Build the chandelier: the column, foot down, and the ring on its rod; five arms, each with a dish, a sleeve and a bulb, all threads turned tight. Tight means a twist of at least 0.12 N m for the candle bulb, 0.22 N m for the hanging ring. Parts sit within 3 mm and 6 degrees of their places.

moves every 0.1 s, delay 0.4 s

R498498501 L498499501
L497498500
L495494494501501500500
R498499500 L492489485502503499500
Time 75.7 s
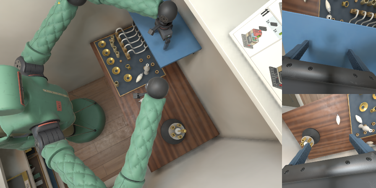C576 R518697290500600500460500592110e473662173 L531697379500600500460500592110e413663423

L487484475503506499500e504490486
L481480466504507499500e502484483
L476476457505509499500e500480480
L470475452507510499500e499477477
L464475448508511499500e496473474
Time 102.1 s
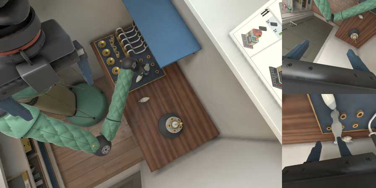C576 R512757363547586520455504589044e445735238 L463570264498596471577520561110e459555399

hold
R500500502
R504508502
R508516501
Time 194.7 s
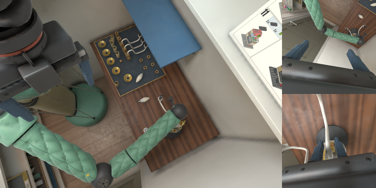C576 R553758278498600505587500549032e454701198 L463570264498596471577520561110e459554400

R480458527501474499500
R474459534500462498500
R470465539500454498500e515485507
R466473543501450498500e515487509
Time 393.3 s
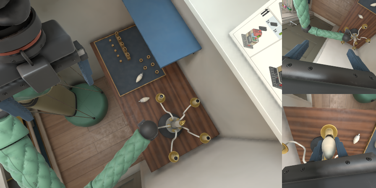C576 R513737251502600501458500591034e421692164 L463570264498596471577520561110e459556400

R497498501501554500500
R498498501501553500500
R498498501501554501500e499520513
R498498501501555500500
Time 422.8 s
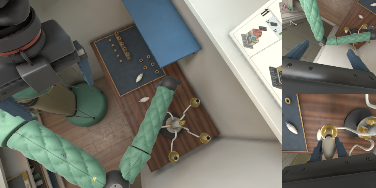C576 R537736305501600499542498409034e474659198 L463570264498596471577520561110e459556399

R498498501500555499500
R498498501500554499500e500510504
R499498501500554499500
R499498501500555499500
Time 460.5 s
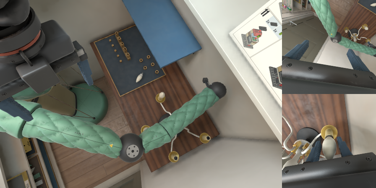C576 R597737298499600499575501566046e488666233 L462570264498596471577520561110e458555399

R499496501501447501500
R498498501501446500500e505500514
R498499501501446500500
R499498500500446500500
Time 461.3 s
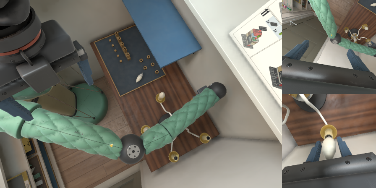C576 R597736298499600499436500577046e489663232 L462570264498596471577520561110e458555399

R499498501500446500500e504499515
R499498501500446500500
R499497501501449500500
R498498501501460501500
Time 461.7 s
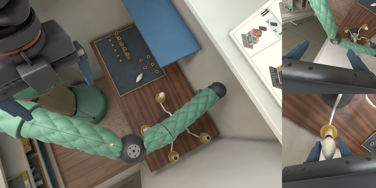C576 R597736298498600499400498505046e489662232 L463570264498596471577520561110e458555399

R498498501500474500500e504502515
R498498501500488500500
hold
hold
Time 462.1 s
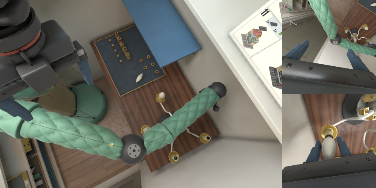C576 R597737298499600499426498433046e489661232 L462570264498596471577520561110e458555399

R498498501500501500483
hold
hold
hold
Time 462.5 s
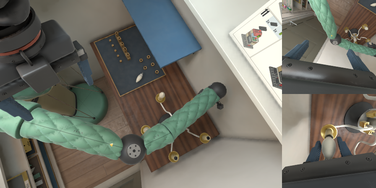C576 R597737298499600499438498422046e490660232 L462570264498596471577520561110e458555399

hold
hold
R499498501500523499500
R499498501499546499500e503507516
R498498501499554499500
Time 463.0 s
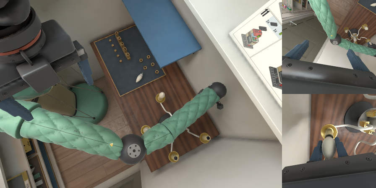C576 R597736298498600499437498422034e490660232 L463570264498596471577520561110e458555399

R498498501499553499500e503506515
R498498501499554499500
R498498500499554499500e503506515
R498498500499553499500
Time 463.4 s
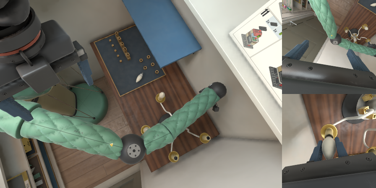C576 R597736298499600499406499466034e489661232 L462570264498596471577520561110e458555399

R498499501500553500500e503506516
R498499501500554500500
R498498500499554499500
R498499501499555499500e504506516
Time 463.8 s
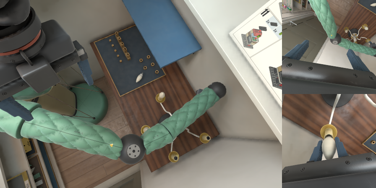C576 R597736298499600499411500546034e489662232 L462570264498596471577520561110e458555399

R498499501499554500500
R498498501499555499500
R498498501499554499500
R498498500499555499500e503506515
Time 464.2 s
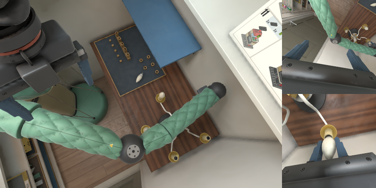C576 R597737298499600499484501599034e489664232 L463570264498596471577520561110e458555399

R498498500499554499500
R498498500499555499500
R498499501499554500500e503506518
R498499501499553500500
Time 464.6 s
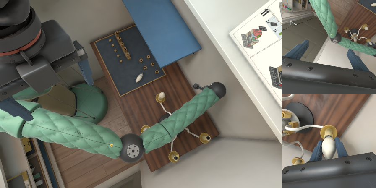C576 R597737298499600499553502585034e488666233 L463570264498596471577520561110e458555399

R498498501499554500500
R498498501499554500500e503506517
R498498501499551499500
R498498501499540499500
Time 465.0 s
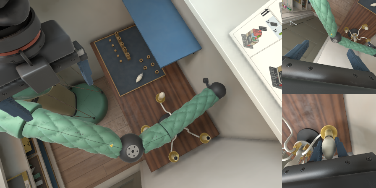C576 R597737298499600499600501507034e488668233 L462570264498596471577520561110e458555399

R498498501500525500512
R498498501500512500500
hold
hold
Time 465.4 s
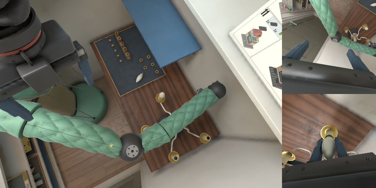C576 R597737298499600499585500447034e488670233 L463570264498596471577520561110e458556399

R499498501
hold
hold
hold
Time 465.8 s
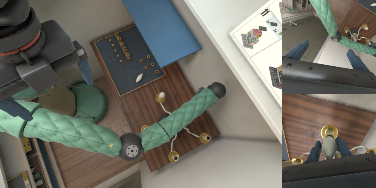C576 R597737298499600499579500438046e487671233 L462570264498596471577520561110e458556399

R498498501500477500500e505496514
R498498501501454501500
R499497501501447501500
R498498501501446500500e506496513
R498498501501445500500
R499497500500446500500
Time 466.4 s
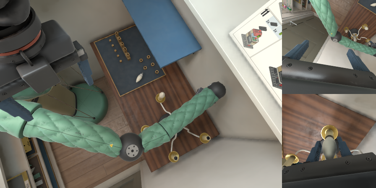C576 R597737298499600499597501478046e488669233 L462570264498596471577520561110e458555399

R498498501500445501500
R498497501501445501500e505496514
R499498501501446501500
R499498501500447500500
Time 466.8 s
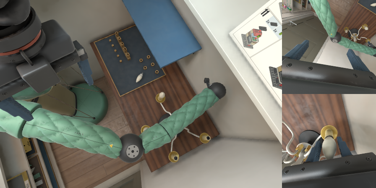C576 R597737298499600499588501548046e488667233 L462570264498596471577520561110e458555399

R498498502500446500500e505499515
R498497501501446501500
R499497501501446501500
R498499501500446501500e505498516
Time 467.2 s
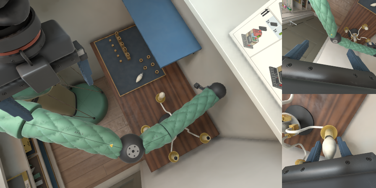C576 R596737298499600499513501599046e489666233 L462570264498596471577520561110e458555399

R498498501500446500500
R499497501501445500500
R498498501501445501500
R498498501500446501500e505498516
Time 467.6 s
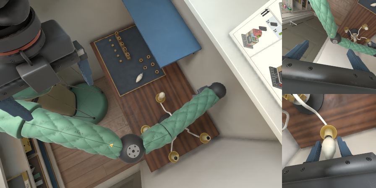C576 R597737298499600499436500577046e489663233 L463570264498596471577520561110e458555399

R498498501500446501500
R499497501501445500500
R499498501501447500500
R499498500500448500500e504500515
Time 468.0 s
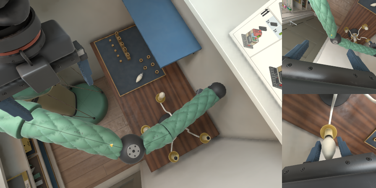C576 R596737298499600499401499515046e489662232 L462570264498596471577520561110e458555399

R498498501500461500500
R498497501500476500500
R498499501500489501500
R498498501500497500500
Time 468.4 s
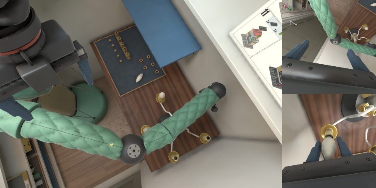C576 R597737298499600499422498438046e490661232 L462570264498596471577520561110e458555399

hold
R498498500500500500483
hold
R499498501
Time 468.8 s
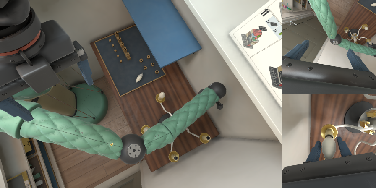C576 R597737298499600499438498422046e490660232 L462570264498596471577520561110e458555399

hold
hold
hold
R498498501500523499500
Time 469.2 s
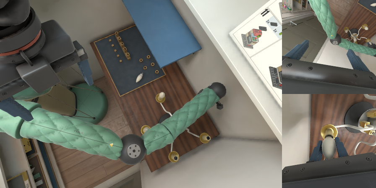C576 R597737298499600499438498422034e490660232 L462570264498596471577520561110e458555399

R498498501499546499500e503506515
R498498501499553499500
R499498501500555499500e503506515
R498498501500555499500
R498498500499555499500
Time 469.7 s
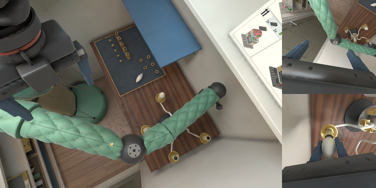C576 R597737298499600499421498439034e490661232 L463570264498596471577520561110e458555399

R498498500499554500500e503506516
R498499501499553500500
R498499501499553499500
R498499501499555499500e503507516
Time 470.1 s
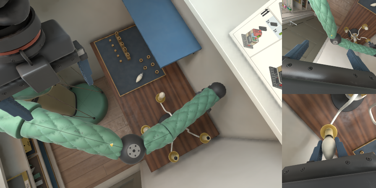C576 R597737298499600499404500528034e489663232 L462570264498596471577520561110e458555399

R498498500500554499500
R498498500500554499500
R498499501499554500500e502507517
R498499501499553500500
